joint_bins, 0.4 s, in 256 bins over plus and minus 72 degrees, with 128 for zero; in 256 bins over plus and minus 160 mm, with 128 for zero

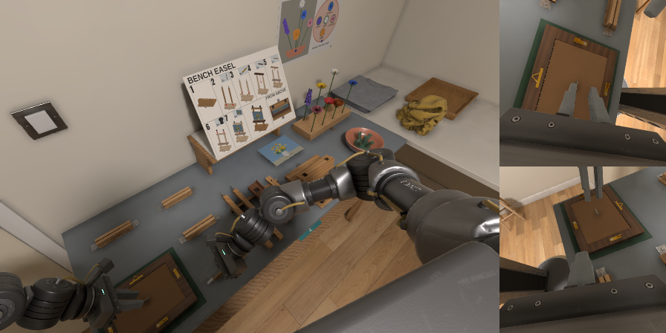R joints 55 31 -98 104 -29 -6 -134, 369 0 108, -10 74 -67, 99 13 0, 0. L joints 72 45 -123 108 -20 -7 -109, 397 189 76, 3 -53 -85, -93 -32 17, 22. Torso joints 871. Base. Camera 123 -30 784, 63 -26 -73, -38 -93 0

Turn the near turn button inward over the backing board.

128 128 128 128 128 128 128 0 124 107 126 143 110 84 150 51 128 128 128 128
